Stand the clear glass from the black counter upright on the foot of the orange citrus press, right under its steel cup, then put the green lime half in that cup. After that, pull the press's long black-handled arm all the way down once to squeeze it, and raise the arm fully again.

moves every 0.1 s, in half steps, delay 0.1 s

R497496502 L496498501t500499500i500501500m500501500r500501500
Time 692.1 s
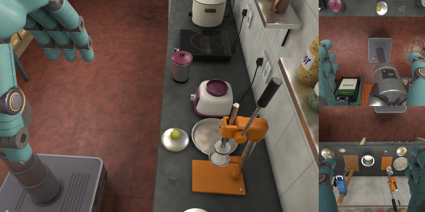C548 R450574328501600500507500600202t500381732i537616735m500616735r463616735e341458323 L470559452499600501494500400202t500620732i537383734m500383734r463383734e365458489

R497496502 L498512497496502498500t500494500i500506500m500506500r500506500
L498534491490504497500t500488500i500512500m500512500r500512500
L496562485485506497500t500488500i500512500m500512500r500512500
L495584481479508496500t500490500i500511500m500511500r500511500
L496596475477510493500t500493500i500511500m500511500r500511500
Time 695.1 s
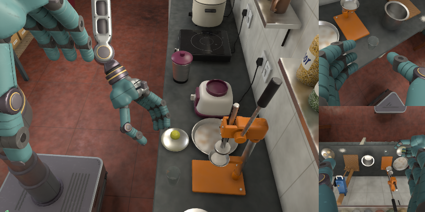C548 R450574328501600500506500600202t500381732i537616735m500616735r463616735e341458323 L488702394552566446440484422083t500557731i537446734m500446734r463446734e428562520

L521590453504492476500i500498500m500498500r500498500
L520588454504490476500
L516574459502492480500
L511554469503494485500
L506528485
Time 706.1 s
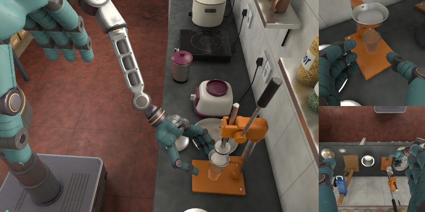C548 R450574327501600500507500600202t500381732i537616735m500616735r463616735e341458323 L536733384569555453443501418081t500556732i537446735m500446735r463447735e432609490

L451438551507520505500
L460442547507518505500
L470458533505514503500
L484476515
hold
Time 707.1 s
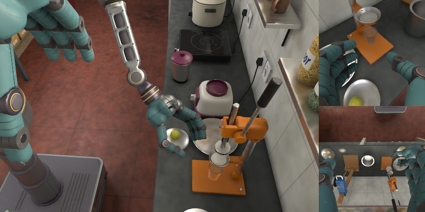C548 R450574328501600500507500600202t500381732i537616735m500616735r463616735e341458323 L526720395561559447432504426081t500556732i537446735m500446735r463447735e431589508

Lt500504501i500494501m500497501r500494501
Lt500519505i500474502m500482504r500474502
Lt500538505i500433496m500467504r500437498
Lt500551501i500408480m500448500r500412482
Lt500547496m500460497r500428479
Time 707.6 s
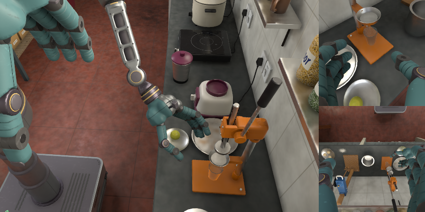C548 R450574327501600500507500600202t500381732i537616735m500616735r463616735e341458323 L526720395561559447432504426128t500579738i537404737m500423739r463406737e431589508

L497496500i500457479m500469495r500454478
Lt500516496i500480485r500474483
Li500487489r500484488
Lt500505498r500491493
L497496505502504499500t500493499m500504500
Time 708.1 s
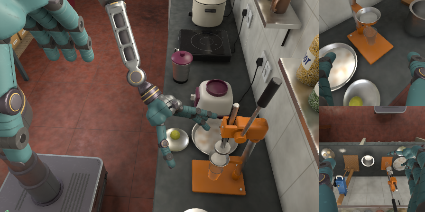C548 R450574328501600500507500600202t500381732i537616735m500616735r463616735e341458323 L525720395561559447432504426202t500618733i537338709m500384735r463337707e431589508

L494498518506510501500t500489499m500510500
L492500532507518502500t500489499m500512500
L491500540510524503500t500491499m500511499
L486502544511528504500t500493500m500511500
L486502544512528506500t500494500m500511500
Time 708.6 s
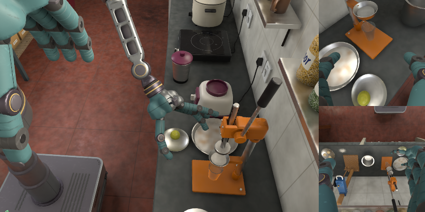C548 R450574327501600500507500600202t500381732i537616735m500616735r463616735e341458323 L524721401552563443422508437178t500605732i537336707m500398735r463337708e430588513

L487502545512528506500t500494500m500512500
L489502544512528503500t500493500m500512500
L486502544512526503500t500493500m500512500
L486504544511526504500t500492500m500512500
L489500541511526504500t500492500m500512500
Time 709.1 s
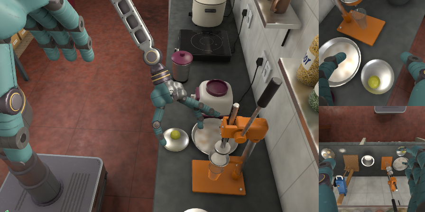C548 R450574328501600500507500600202t500381732i537616735m500616735r463616735e341458323 L520723413534572439409511461151t500595732i537336707m500416735r463337708e426588521

L488504543512526503500t500492500m500512500
L488502540512526503500t500491500m500512500
L487502541514526504500t500491500m500512500
L488500540514526504500t500490500m500512500
L487500538512528503500t500490499m500512500
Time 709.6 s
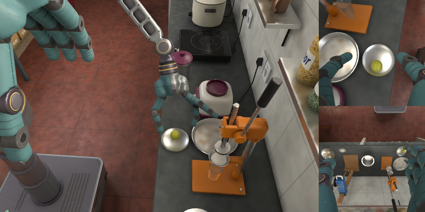C548 R450574328501600500507500600202t500381732i537616735m500616735r463616735e341458323 L516725425516579441401511487122t500584732i537336707m500434735r463337708e424590522

L487502535511526504500t500490500m500512500e510514477
L489502529511520504500t500490500m500512500e510514477
L494500518507512502500t500490500m500512500e511510479
L496498508506506501500t500489500m500512500e508504484
Lt500489500m500512500e506504488
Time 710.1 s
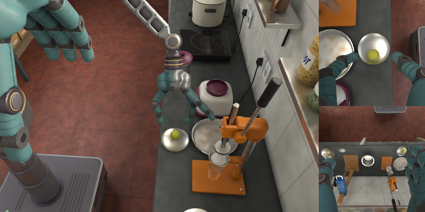C548 R450574328501600500507500600202t500381732i537616735m500616735r463616735e341458323 L514726433504584446401508507091t500570732i537336707m500451735r463337708e426591519

Lt500488500m500505500
Lt500488500m500505500
Lt500488500
Lt500488500
L498498497t500488500
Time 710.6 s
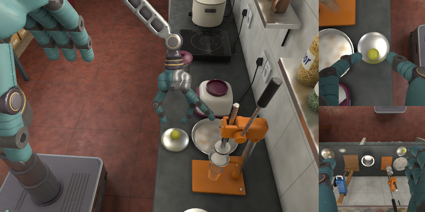C548 R450574328501600500507500600202t500381732i537616735m500616735r463616735e341458323 L514726433503585447401508507065t500554732i537336707m500461735r463337708e426590519

Lt500498500m500501500
Lt500498499i500502502m500506499r500501500
Lt500496500i500499500m500501500r500499499
Lm500499500r500498498
Lt500495500
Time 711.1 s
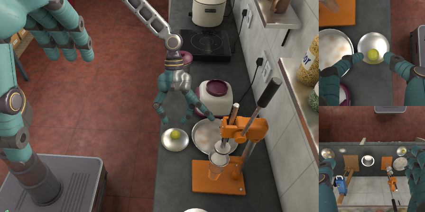C548 R450574328501600500507500600202t500381732i537616735m500616735r463616735e341458323 L514727432503585447401508507054t500546732i537336707m500464734r463341711e426591519

L498512497t500499500i500501500m500499500
L498532491t500497499i500503502m500505499r500498498
L497546487t500499500i500500499m500501500r500496497
L497550487t500498500i500496496m500499500r500495495
L497542492i500496497r500496496
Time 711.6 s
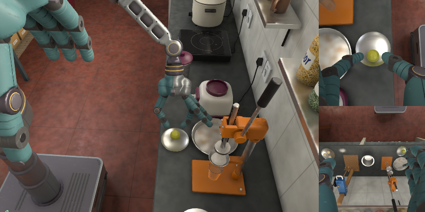C548 R450574328501600500507500600202t500381732i537616735m500616735r463616735e341458323 L514734430503584447401508507049t500542732i537343713m500465734r463339709e427596515

L496530495i500492493
L497522500t500499500i500494494
L498520501i500496496
L497520500i500498498
L496520498
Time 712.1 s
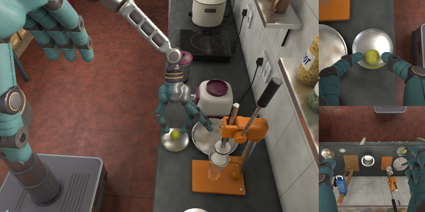C548 R450574328501600500507500600202t500381732i537616735m500616735r463616735e341458323 L514743430503584447401508507051t500541732i537337707m500462734r463336706e427604511

L498512501
hold
hold
L497496500t500499500m500501500
Lt500493500m500506500
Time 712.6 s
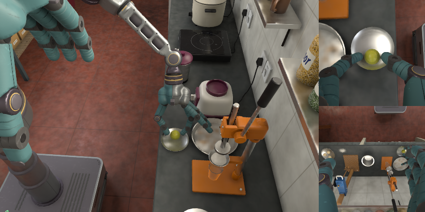C548 R450574328501600500507500600202t500381732i537616735m500616735r463616735e341458323 L514746430503585447401508507050t500541732i537336706m500462734r463336706e426606509

Lt500488500m500511500
Lt500488500m500511500
Lt500494500m500506500
Lt500497499i500503502m500505499r500502502
Lt500494498i500509508m500510497r500510508
